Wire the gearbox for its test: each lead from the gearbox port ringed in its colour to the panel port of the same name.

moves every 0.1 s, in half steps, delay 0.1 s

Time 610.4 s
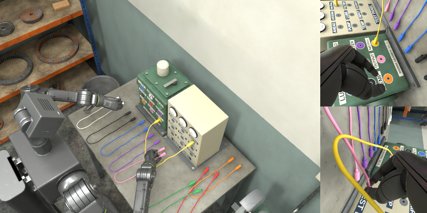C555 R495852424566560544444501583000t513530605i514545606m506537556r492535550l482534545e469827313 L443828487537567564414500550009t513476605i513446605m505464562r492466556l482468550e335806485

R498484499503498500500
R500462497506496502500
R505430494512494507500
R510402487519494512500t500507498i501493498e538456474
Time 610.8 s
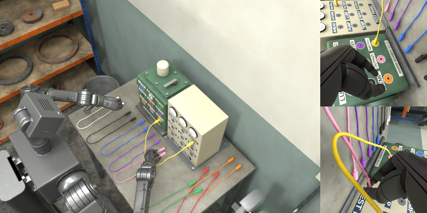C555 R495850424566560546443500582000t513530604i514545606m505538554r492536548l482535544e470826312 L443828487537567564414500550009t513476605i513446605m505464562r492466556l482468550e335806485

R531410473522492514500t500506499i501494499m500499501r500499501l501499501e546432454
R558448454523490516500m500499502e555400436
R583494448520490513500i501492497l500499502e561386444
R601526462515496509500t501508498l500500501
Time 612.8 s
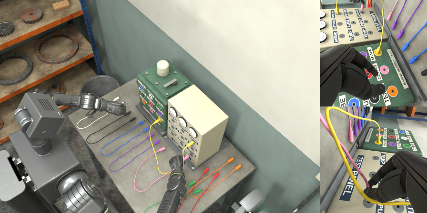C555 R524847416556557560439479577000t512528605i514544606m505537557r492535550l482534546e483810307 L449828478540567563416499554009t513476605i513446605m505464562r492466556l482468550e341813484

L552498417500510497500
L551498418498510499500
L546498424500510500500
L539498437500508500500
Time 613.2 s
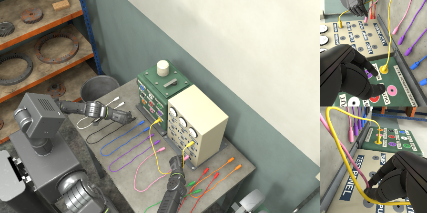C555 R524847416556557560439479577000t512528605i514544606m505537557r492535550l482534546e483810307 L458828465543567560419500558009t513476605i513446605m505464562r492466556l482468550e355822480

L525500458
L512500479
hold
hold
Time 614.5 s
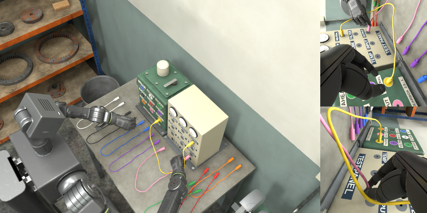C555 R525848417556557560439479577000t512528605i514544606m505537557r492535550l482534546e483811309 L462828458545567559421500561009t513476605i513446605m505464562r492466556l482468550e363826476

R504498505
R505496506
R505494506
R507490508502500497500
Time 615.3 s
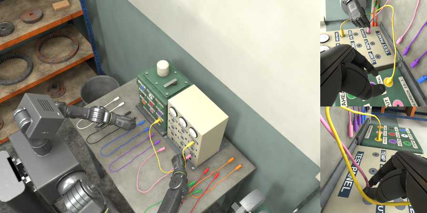C555 R526847418557555561439479576000t515528606i514543605m505537557r492535550l482534546e483813311 L462828458545567559421500561009t513476605i513446605m505464562r492466556l482468550e363826476

R520500513507504491500t498516496i502490497r500501498l500501498
R520500513m500501498
hold
Rr499500499
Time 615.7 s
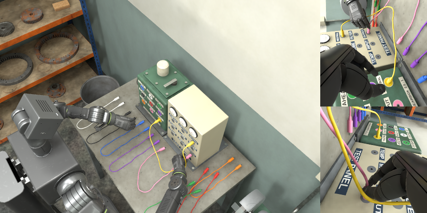C555 R528846419561550562439479577000t516528606i516543606m505537555r492536549l482535544e481816312 L461828458545567559421500561009t513476605i513446605m505464562r492466556l482468550e363826476

hold
hold
R508502506
R503502500
R498502496
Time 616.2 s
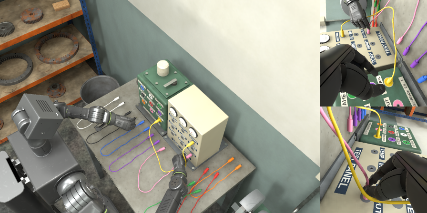C555 R528846419561550562439479577000t517529606i516544606m505538554r491536548l481535544e481816312 L461828458545567559421500561009t513476605i513446605m505464562r492466556l482468550e363826476

R495500494
R495500494
hold
R495498496
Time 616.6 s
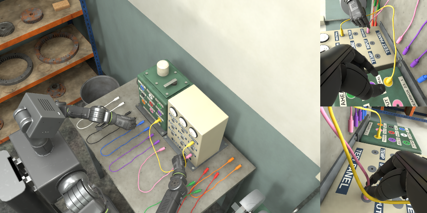C555 R527847419561549562439479577000t514530606i515545606m505538554r491536548l481535544e481815310 L462828458545567559421500561009t513476605i513446605m505464562r492466556l482468550e363826476

Rt499510497i500490496
Rt500509497i500491497m500499501r500500501
Rm500499502r500500502l501499501
Rt500507498i501492498
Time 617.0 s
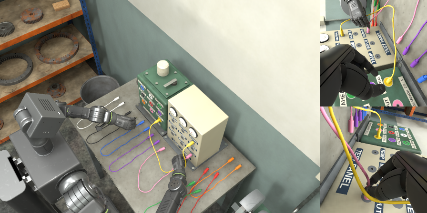C555 R527847418561549562439479577000t513530606i514545606m505537555r491535548l482535544e480816310 L462828458545567559421500561009t513476605i513446605m505464562r492466556l482468550e363826476

Rt500502498i500499499m500500504r501498503l501499503
Rt499497499i498507500m500500505r500499503
Rt499495499i498510499m500500505
Rt500495499i499511498r500500502l500500501
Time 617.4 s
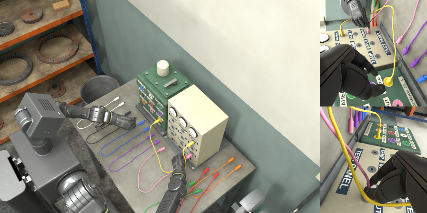C555 R527847418561549562439479577001t513528605i513547606m505537560r492534552l482534547e480815310 L462828458545567559421500561009t513476605i513446605m505464562r492466556l482468550e363826476

Ri500507498m500500502l500500501 L498498499
Rt500499500i500503500r500500502l500500501
Rl500500501
Rr500500502l500500501
Rl500500501
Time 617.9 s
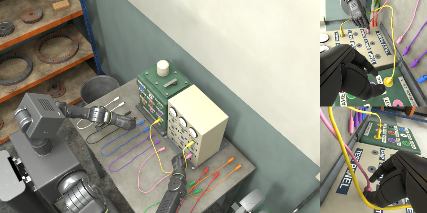C555 R527847418561549562439479577009t513524604i513555605m506537562r492534555l482534549e480815310 L462828458545567559421500561009t513476605i513446605m505464562r492466556l482468550e363826476

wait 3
R497498500e479528511
Re458552521
R497498500e441570533
Re436576544
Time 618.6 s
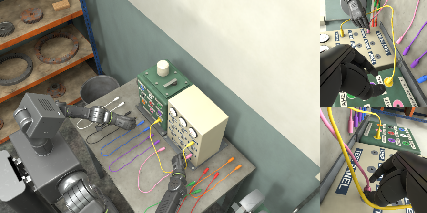C555 R527846418561549562439479576009t513524604i513555605m506537562r492534555l482534549e478819311 L462828458545567559421500561009t513476605i513446605m505464562r492466556l482468550e363826476

Re430576554
Re428572566
R500502497e444552555
Re467530535
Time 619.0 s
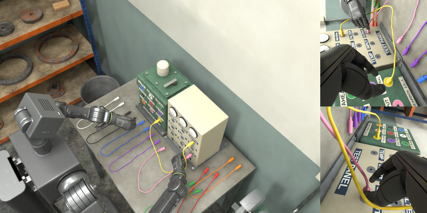C555 R527846418561549562439479576009t513524604i513555605m506537562r492534555l482534549e467831319 L462828458545567559421500561009t513476605i513446605m505464562r492466556l482468550e363826476

hold
hold
R498498499
hold
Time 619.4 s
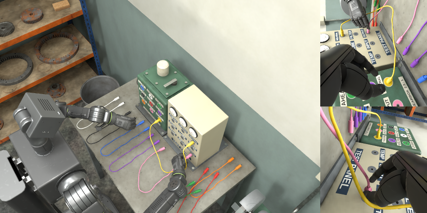C555 R527847418561549562439479577009t513524604i513555605m506537562r492534555l482534549e463835323 L462828458545567559421500561009t513476605i513446605m505464562r492466556l482468550e363826476

hold
R489490491 L506506492501506498500
R477480477 L518516481501512498500
R461466459498502499500 L537532465502522497500
R449454445494508501500 L554544451504530495500
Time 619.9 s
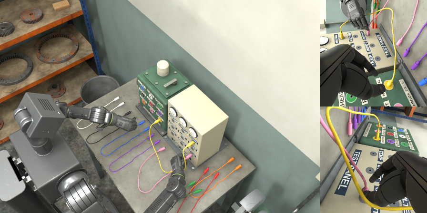C555 R525845416561549562439479577009t513524604i513555605m506537562r492534555l482534549e462835321 L464830456548567558423500564009t513476605i513446605m505464562r492466556l482468550e364826476

R446450443489516504500 L564554441505536494500
R453450450484524505500 L569558434505540494500
R461454459479530507500 L572562434505542494500
R470458467478532508500 L573560435503544492500
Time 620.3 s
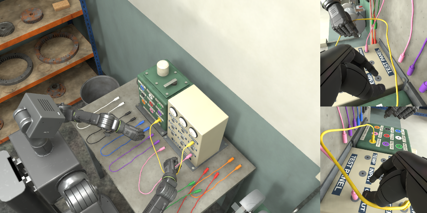C555 R517837407566554552447484583009t513524604i513555605m506537562r492534555l482534549e457832311 L475838447560564549437500578009t513476605i513446605m505464562r492466556l482468550e369828474

R475460470478534508500e479514514 L565554442502538494500
R478462470478536508500 L553544452502532494500
R478464470479534507500 L535528469
R479468471479532507500 L516514482501512498500
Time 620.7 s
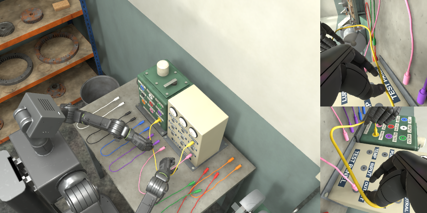C555 R513832402571563532465493593009t513524604i513555605m506537562r492534555l482534549e454834311 L486847437570561537454500589009t513476605i513446605m505464562r492466556l482468550e378828473

R483476479484524505500
Rt500499500
hold
R497496498500502500500
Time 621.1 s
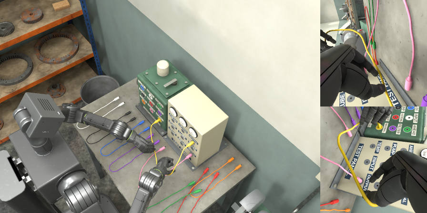C555 R511828398572567517477500597008t513524604i513555605m506537562r492534555l482534549e454835314 L487848436572560534457500590009t513476605i513446605m505464562r492466556l482468550e380827473

R498498499
hold
L500504500
L508518503500496500500
L517534508500494500500
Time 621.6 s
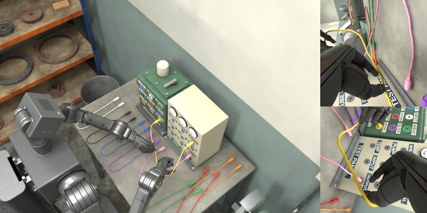C555 R511828398572567517477500597009t512524604i513555605m506537562r492534555l482534549e454835315 L487848436572560534457500590009t513476605i513446605m505464562r492466556l482468550e380827473

L524546511501490498500
L527554514500490497500
L525558514501488498500
L521558512500490500500
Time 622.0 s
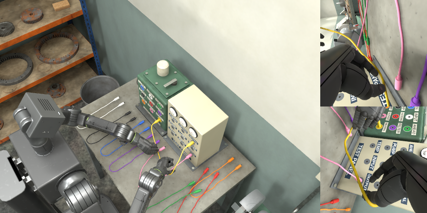C555 R511828398572567517477500597009t513524604i513555605m506537562r492534555l482534549e454835315 L492856438570560538452500588008t513476605i513446605m505464562r492466556l482468550e382829469

L514552508i499500500
Rt500497501 L508544503t500501500
L500532503500498500500
Rt497493501 L498522499
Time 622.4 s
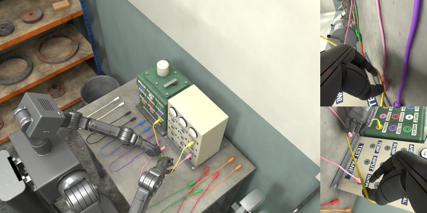C555 R511828399572567517477500597004t515529604i513555605m506537562r492534555l482534549e454835315 L494864439569560540449500586008t510475604i512445605m505464562r492466556l482468550e383831465

Rt496492501 Lt504497500i501504500
Rt495491501 Lt504496500i501505500
Rt495489501 Li501506500
Rt494488501 Lt505495500i501507499
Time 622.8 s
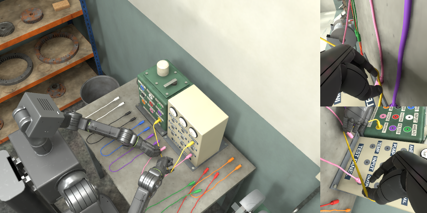C555 R511828399572567517477500597004t515529604i513555605m506537562r492534555l482534549e454836315 L494865439569559541449501586007t507475604i513446606m505464562r492466556l482468550e383832464

Rt494488501 L499508502t505494500i500503499
Rt494488501
Rt494488501 Lt505493500
Rt494488501 Lt505493500
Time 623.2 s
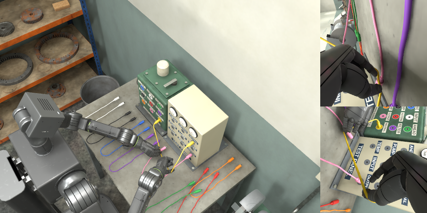C555 R511829399572567517477500597006t514526604i513555605m506537562r492534555l482534549e454836315 L494865439570559540449501586006t507473605i512445606m505464562r492466556l482468550e383832464

Rt494488500 Lt505492500
Rt494488500 Lt506491499i501504499
Rt494488500 Lt506493498i501508498
Lt506488497i502513497m500500498r500500498l501499498
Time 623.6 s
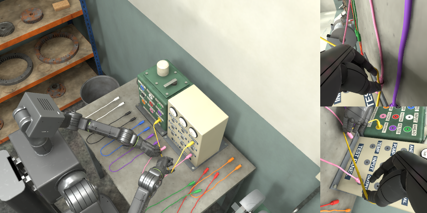C555 R511829399572567517477500597008t513525604i513555605m506537562r492534555l482534549e454836315 L494865439570559540449501586004t507470605i512443606m505464562r492466556l482468550e383832464

Lt506488496i502514496m500500497
Lr500500497l501500498
L497504500i502513497m500500497l500500498
Rt495488501 L497490500r500500498
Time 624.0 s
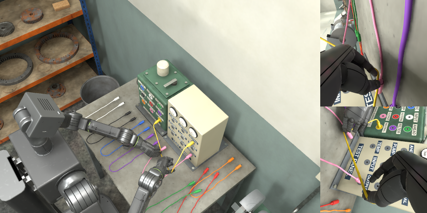C555 R511829399572567517477499597008t513525604i513555605m506537562r492534555l482534549e454836315 L494865439570560540449501586000t509464603i512445606m505464560r492466553l483467548e383832464

L491470498m500500497r500500498l500500498
L482450491t502495499r500500498
Rt496490500 L471438485m500500497r500500498l501499498e485502506
Rt499493500 L466438481r500500498
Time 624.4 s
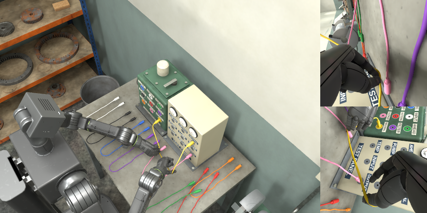C555 R511828398572567517477500597015t508518605i513555605m506537562r492534555l482534549e454836315 L493860438569560540449501586000t513460602i513452605m505464556r492466551l482467546e382832465

Rt501497500 L469450481i501506498m500500498l500499498
Rt503500500 L480468487m500499498r500499498
Rt504502500
Rt504503500 Ll500499499
